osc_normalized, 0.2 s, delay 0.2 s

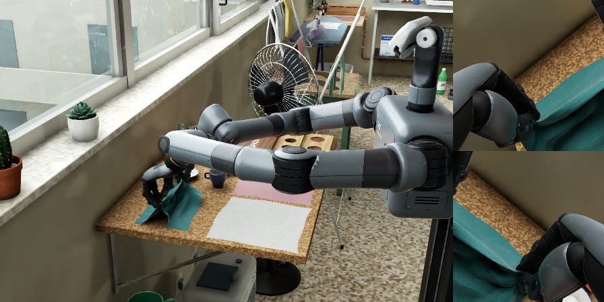R 692 -156 67, 2 2 -100, 99 -15 1, 0, tips 15 35 122, 24 49 125, 6 54 125, -13 47 121. L 727 -9 69, 0 -3 -100, -97 25 -1, 0, tips 16 -50 119, 24 -54 125, 6 -54 124, -13 -49 121. Base. Camera 448 1346 794, 6 -92 -39, -100 -7 0

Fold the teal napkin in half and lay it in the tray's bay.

[-0.008, -0.001, 0.091, 0.000, 0.000, 0.000, 1.00, 0.000, 0.000, 0.000, 0.000, 0.000, 0.000, 0.000, 0.000, 0.000, 0.000, 0.000, 0.000, -0.015, 0.005, 0.090, 0.000, 0.000, 0.000, 1.00, 0.000, 0.000, 0.000, 0.000, 0.000, 0.000, 0.000, 0.000, 0.000, 0.000, 0.000, 0.000, 0.000, 0.000, 0.000]
